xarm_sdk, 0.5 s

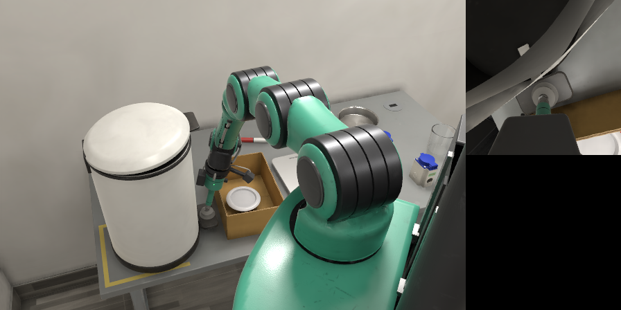R 472 -280 22, 15 20 -97, 43 -90 -12, 40. Camera -5 437 982, 36 -68 -64, -89 -46 -1
arm.set_servo_cartesian([471.6, -280.3, 22.4, -173.2, -12.9, 24.1])
arm.set_gripper_position(850)

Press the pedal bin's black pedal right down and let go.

arm.set_servo_cartesian([467.9, -279.0, -13.2, -173.1, -13.2, 23.9])
